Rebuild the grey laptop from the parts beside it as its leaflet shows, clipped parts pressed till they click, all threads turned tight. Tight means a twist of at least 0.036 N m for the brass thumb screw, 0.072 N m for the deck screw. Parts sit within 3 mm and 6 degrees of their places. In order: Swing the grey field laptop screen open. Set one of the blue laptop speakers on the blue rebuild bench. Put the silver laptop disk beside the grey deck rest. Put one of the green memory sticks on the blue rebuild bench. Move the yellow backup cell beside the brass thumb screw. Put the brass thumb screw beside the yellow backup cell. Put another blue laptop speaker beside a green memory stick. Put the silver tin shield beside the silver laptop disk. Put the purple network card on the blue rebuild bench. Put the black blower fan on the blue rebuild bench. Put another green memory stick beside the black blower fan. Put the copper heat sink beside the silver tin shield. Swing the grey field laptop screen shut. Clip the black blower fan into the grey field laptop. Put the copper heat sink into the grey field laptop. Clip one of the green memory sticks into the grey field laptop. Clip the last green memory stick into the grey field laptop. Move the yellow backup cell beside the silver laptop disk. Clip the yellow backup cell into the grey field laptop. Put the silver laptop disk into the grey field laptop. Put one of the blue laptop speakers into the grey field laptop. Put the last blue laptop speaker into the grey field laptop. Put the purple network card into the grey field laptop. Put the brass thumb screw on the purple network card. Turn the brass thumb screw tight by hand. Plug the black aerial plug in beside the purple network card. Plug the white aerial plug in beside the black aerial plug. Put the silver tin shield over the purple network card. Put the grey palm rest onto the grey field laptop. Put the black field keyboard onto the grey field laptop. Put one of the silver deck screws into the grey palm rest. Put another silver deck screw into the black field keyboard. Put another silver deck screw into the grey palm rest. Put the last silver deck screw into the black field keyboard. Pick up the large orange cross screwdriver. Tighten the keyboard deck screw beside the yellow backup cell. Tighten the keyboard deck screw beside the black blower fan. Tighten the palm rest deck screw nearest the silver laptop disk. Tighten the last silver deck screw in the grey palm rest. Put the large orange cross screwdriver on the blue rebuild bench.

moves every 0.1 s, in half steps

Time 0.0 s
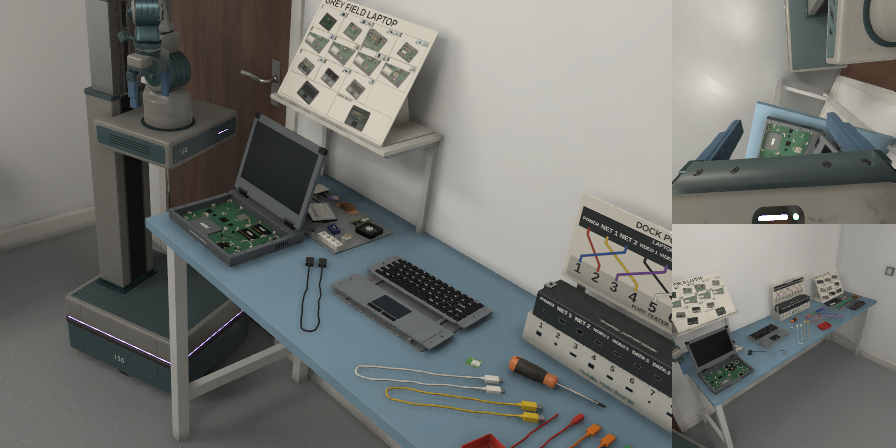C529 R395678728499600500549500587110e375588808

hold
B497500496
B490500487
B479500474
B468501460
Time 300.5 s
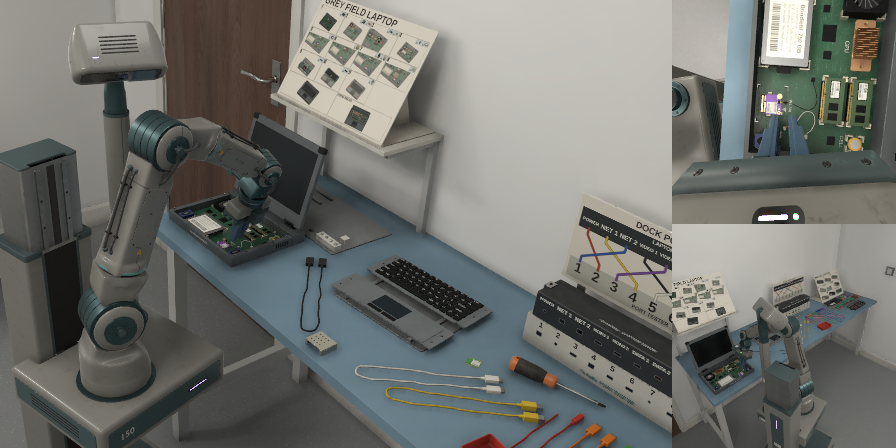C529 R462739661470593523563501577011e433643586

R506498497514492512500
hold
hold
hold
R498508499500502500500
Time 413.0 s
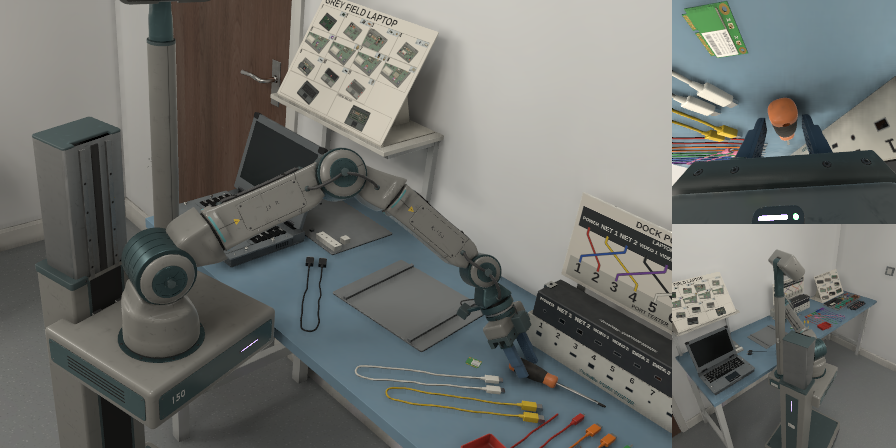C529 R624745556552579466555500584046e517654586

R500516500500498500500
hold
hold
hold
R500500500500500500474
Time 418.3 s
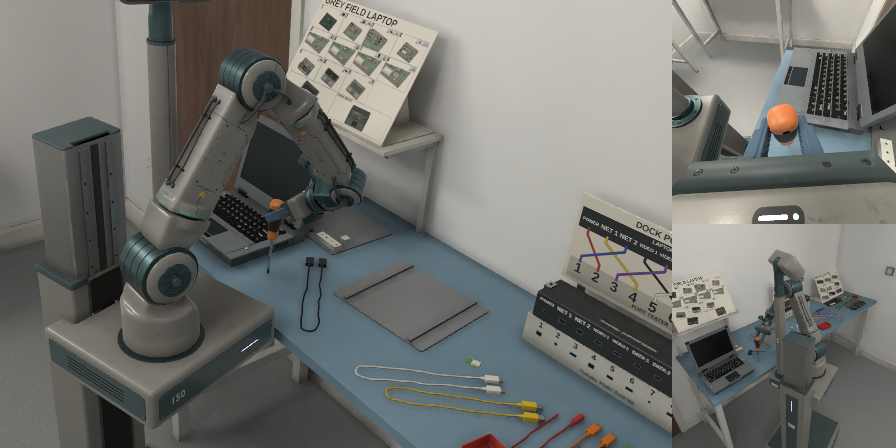C529 R485707634432559543554501584033e476606577

R501510498
R501510498
R500510500
R500500500
hold
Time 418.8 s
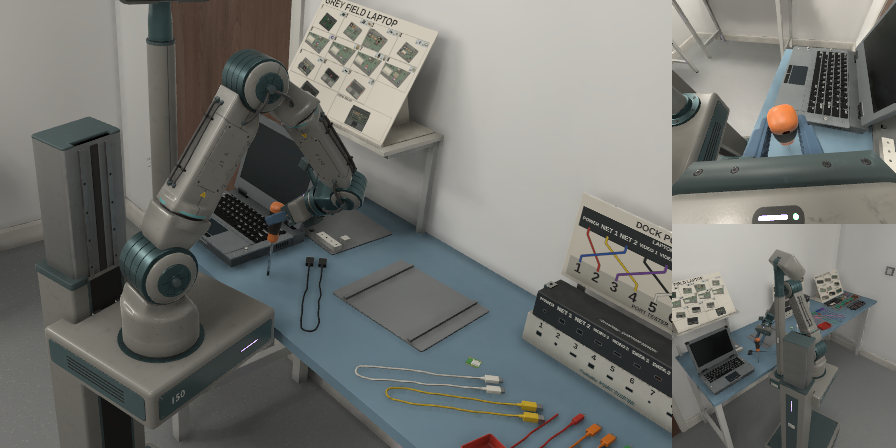C529 R485708634432559544554501584033e477607578

hold
R498500499
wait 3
R500502500
R500504500498500499500
R498506499496500495500
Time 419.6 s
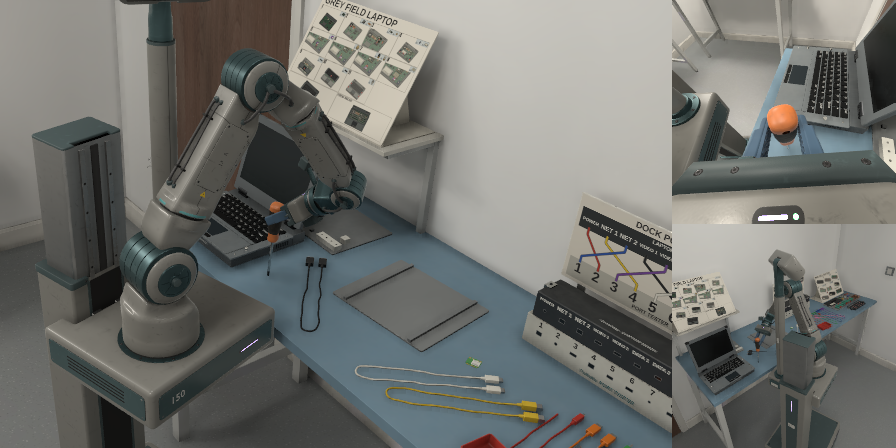C529 R485708634432559543554501584033e476607578

R500508500492500486500
R501510498485500478500
R500512500480500470500
R499512497477500467506
R499510497477500467500
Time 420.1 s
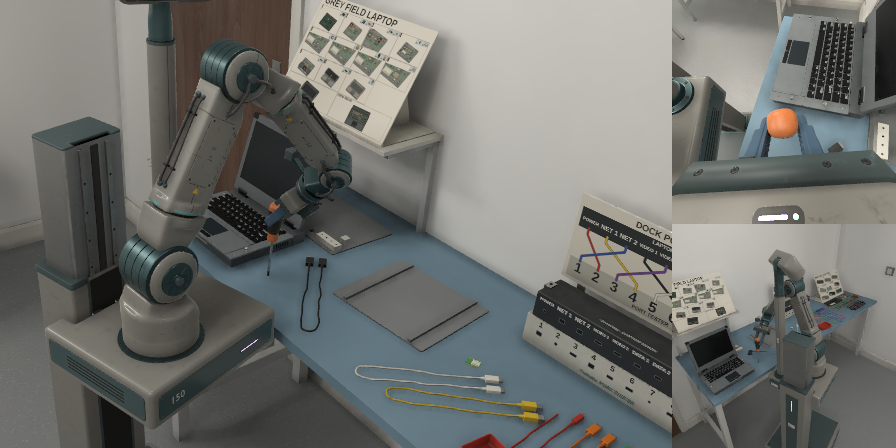C529 R485709634448578533554500584032e468602576

R499510497478500469506
R501508498478500469500
R501508498478502469500
R499508497476500468500
R500508496477500467500
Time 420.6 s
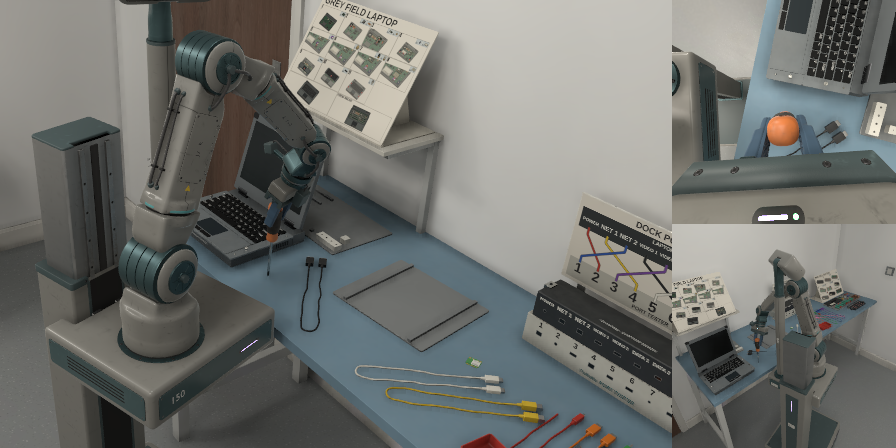C529 R486710634472594518554500584032e457599574

R500506496476500468500
R502506497478500469500
R502506497480500475500
R501506498486500480506
hold
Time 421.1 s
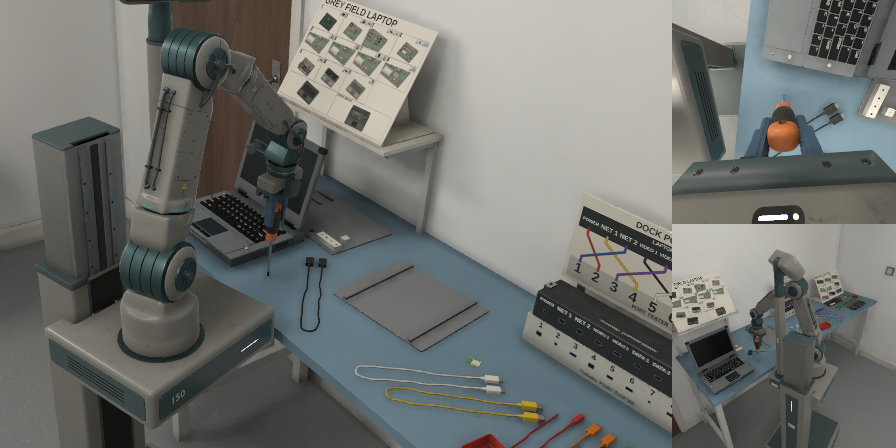C529 R486710634493600504554500584032e451598574

R499504497
hold
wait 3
R500502500498500499490
R500500500
R500498500
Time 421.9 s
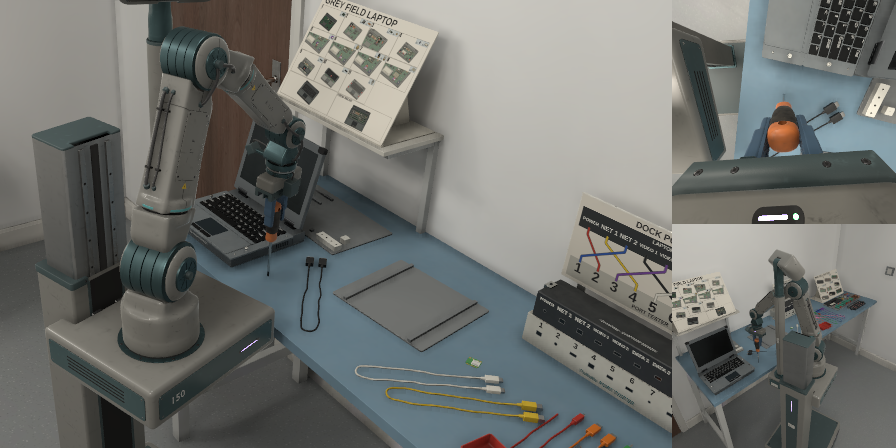C529 R486710634494600504554500584031e450598574

hold
hold
hold
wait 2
R498490499
R498478499
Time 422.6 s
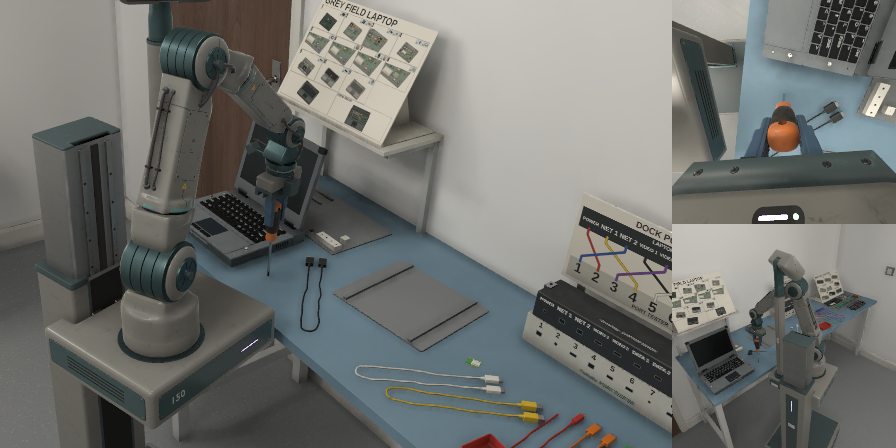C529 R486710634494600503554500584031e450597573

R500458500500498500500
R499442502500492500500
R500438509500474500500
R497448514500452500500
R496470523498426499500
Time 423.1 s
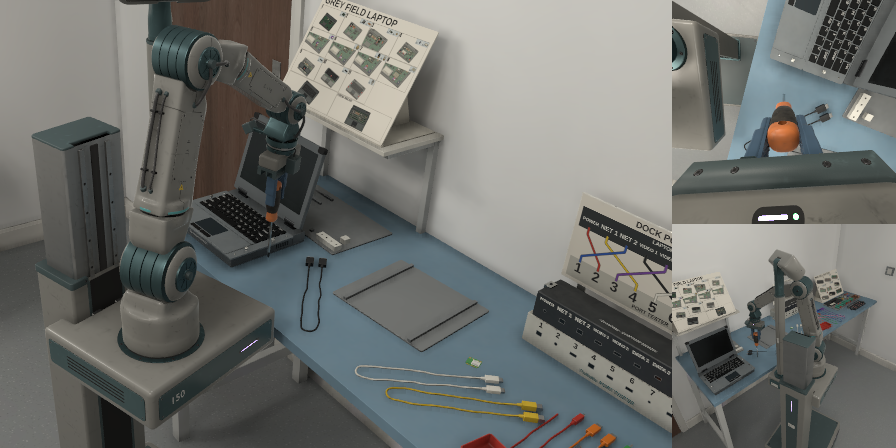C529 R486696635494600502537500593031e448596568

R498488529501406498500
R497498533501396498500e507508532
R495500534501394498500e506510531
R495500534501394498500
R497500533503394499500
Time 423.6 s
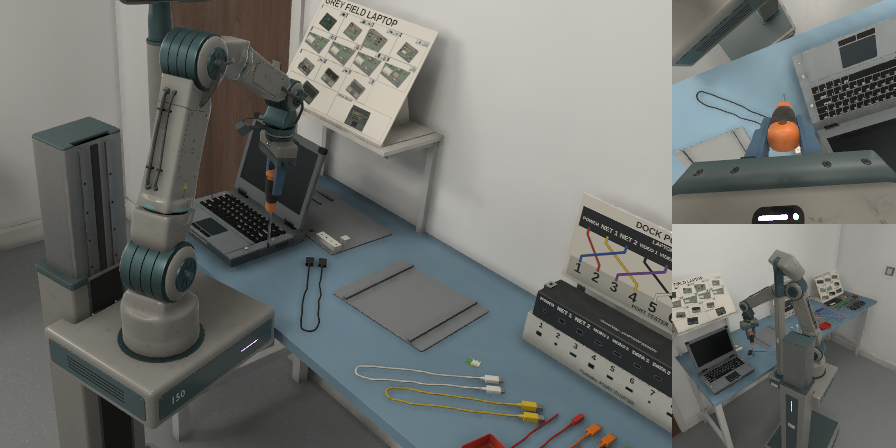C529 R485695644496600496448501585031e450598575

R497500533503392499500
R496500535503392499500
R496500535503392499500
R496500535503394499500
R497500533503394499500
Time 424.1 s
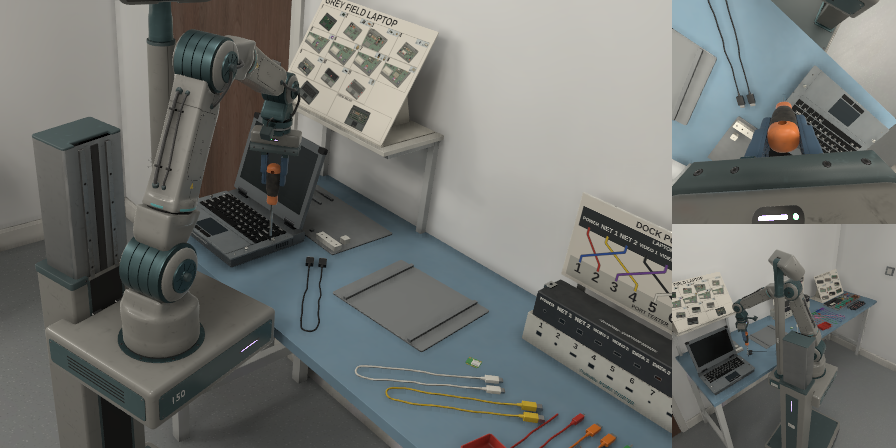C529 R484695653500600496400500503031e455601581

R497500533503392499500e510510519
R496500535502392501500
R495500534502398501500
R496504528503414499500
R498510520503434499500
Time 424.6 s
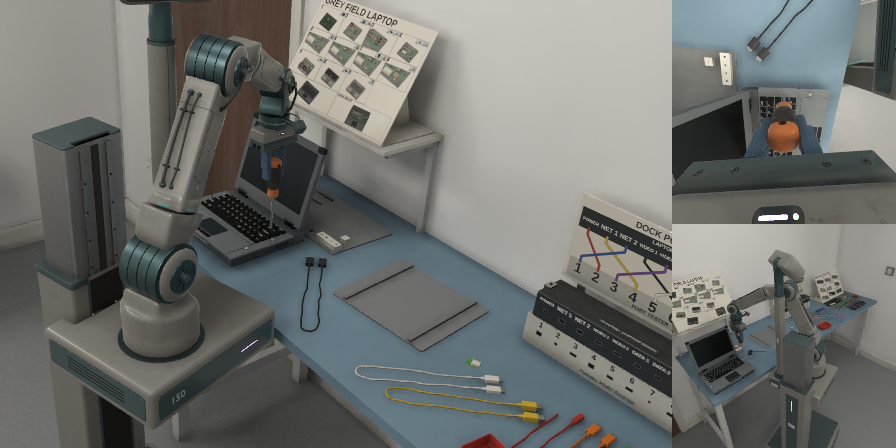C529 R484696662502600498438500422031e459603585

R498512512500462500500
R500512504500484500500
R499508502
hold
R500498500500500500500
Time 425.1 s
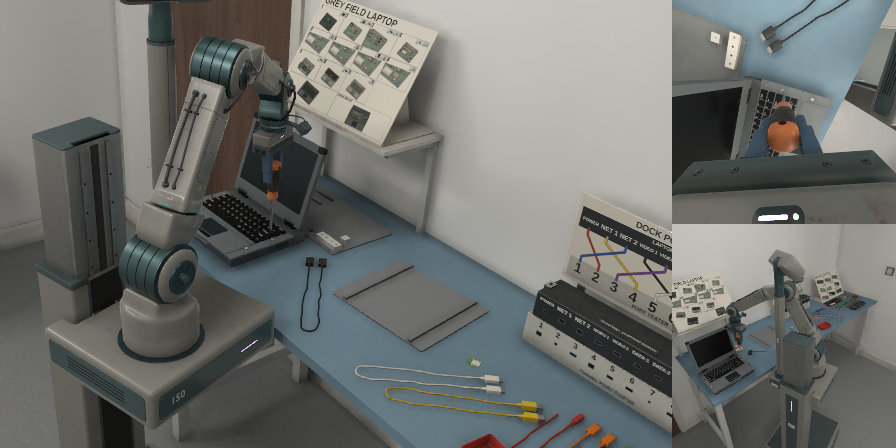C529 R483698664503600498453500412031e460605586

hold
R501500498
R501504498
R503508499
R503510499499500497500
R503512499
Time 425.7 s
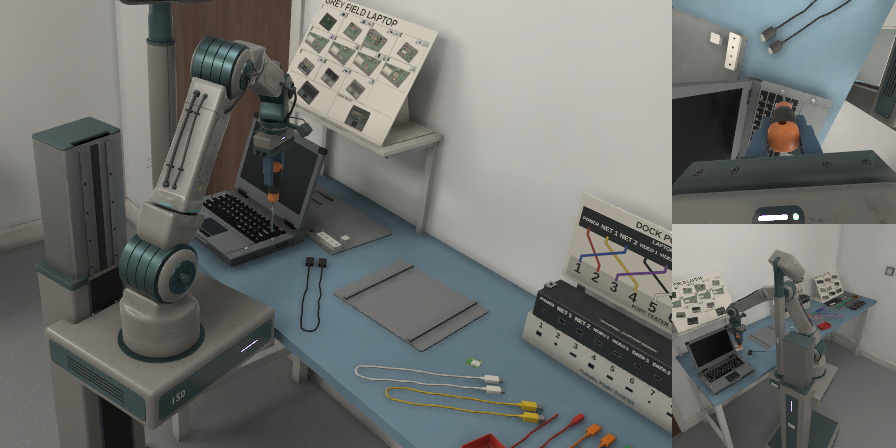C529 R484699664503600498453500412031e461605587

R501510498
R501510498
R500500500
hold
hold
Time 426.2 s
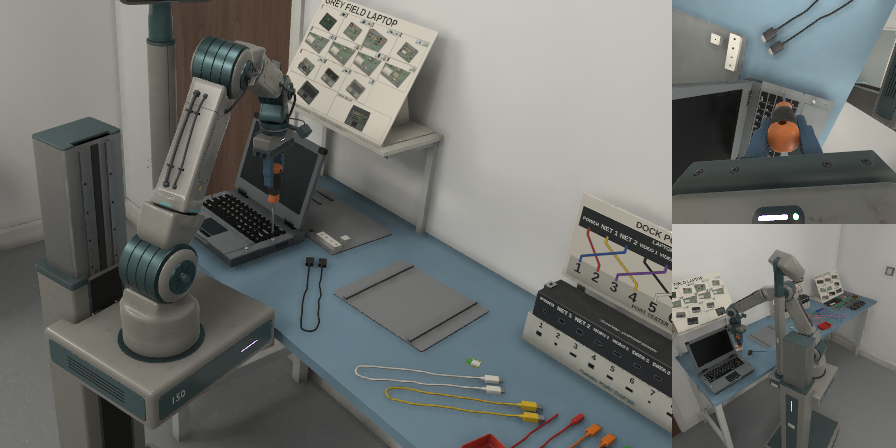C529 R484700664504600498453500412031e461605587

hold
hold
hold
R501496498
R501492498
R500492500
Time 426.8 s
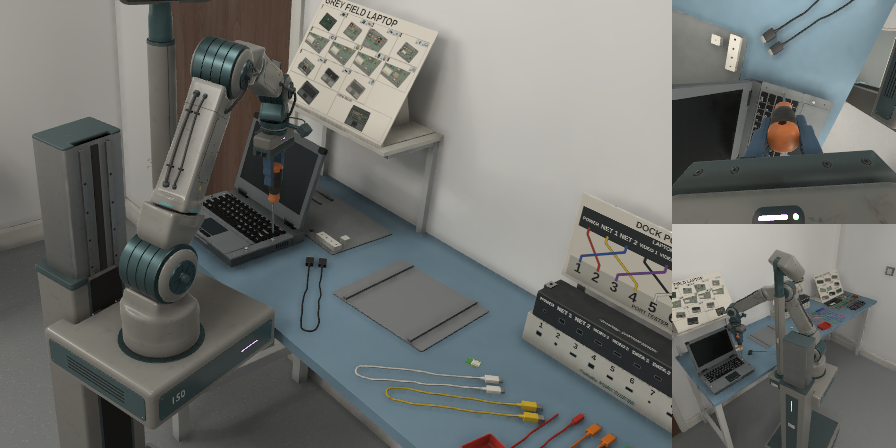C529 R484699663504600498453500412031e461605587

hold
hold
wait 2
R504500500
R504502500
R504506500
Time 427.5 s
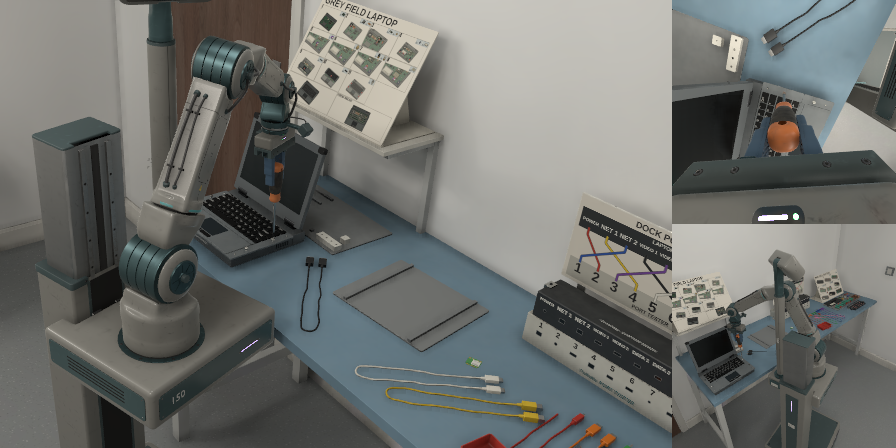C529 R485700664504600498453500412031e461605587

R500508500
R500508500
R500508500
R500508500
R500500500
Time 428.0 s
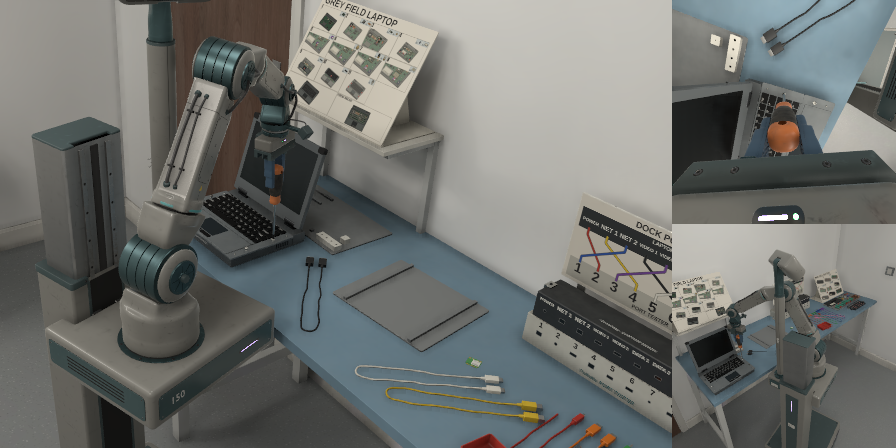C529 R485701664504600498453500412031e461605588

hold
hold
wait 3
R498502499
R500504500500506500500
R500504500500544500500
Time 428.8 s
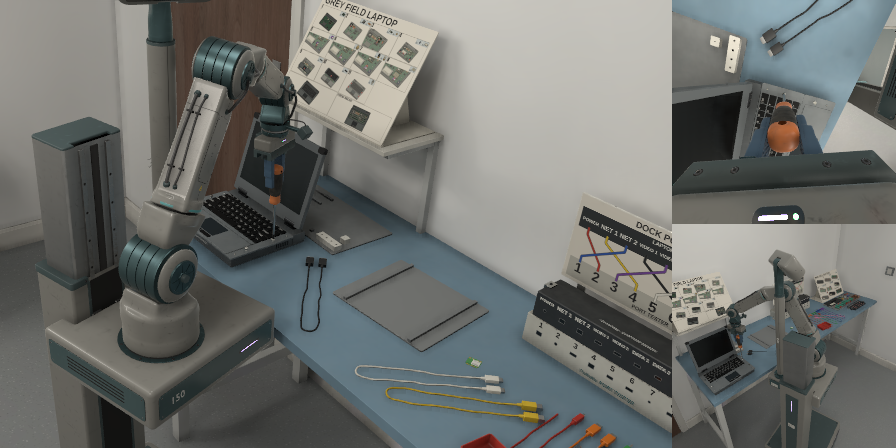C529 R485701664504600498449500414031e461605588

R505504503499588502500
R503504502500608500500
R503504502500612500500
R506504501500612500500
R506504501500612500500e483502513
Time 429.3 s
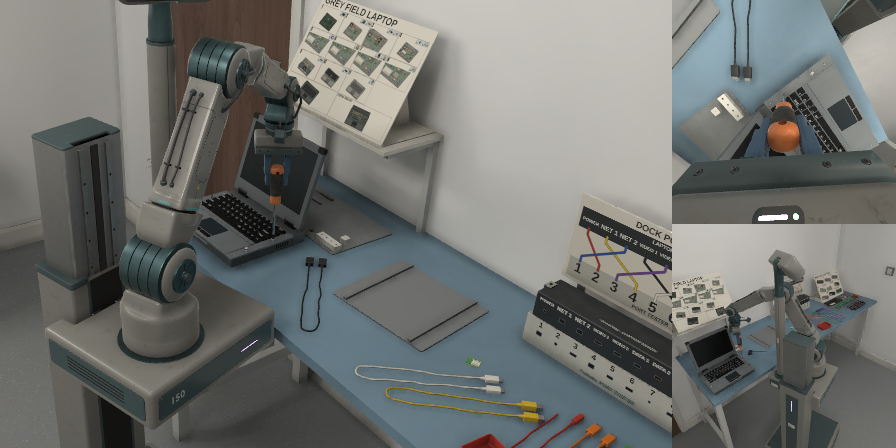C529 R486701664500600496400499495031e459606590

R506504501498614499500
R503504499499614497500
R503504499499612497500
R505504496501612498500
R505504496501614498500
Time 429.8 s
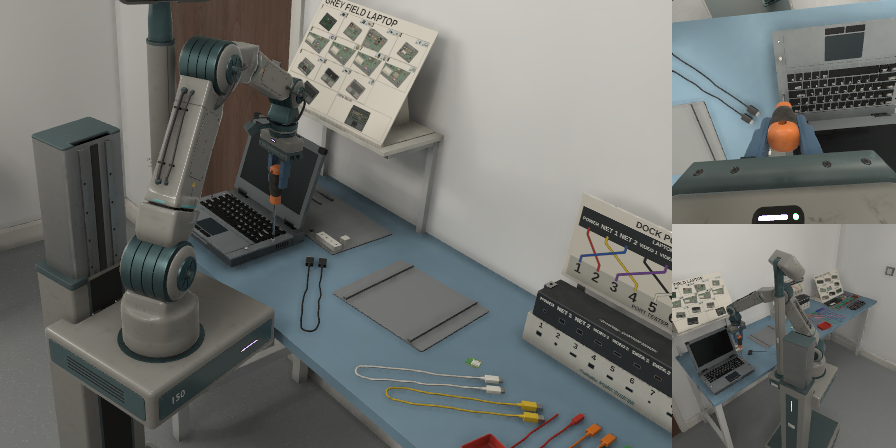C529 R487701664497600498444500583031e455606592

R502504497499614497500e476498502
R505504496498612499500
R503504495498612499500e489496496
R500504496499612497500e499494490
R498504495499612497500
